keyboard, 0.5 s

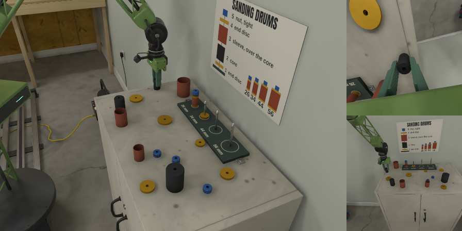R -66 632 1100, 0 100 0, -40 0 92, 27. Base. Camera 656, 1 59 81, 100 -1 0

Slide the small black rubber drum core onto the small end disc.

> d27 r85 s31 x6
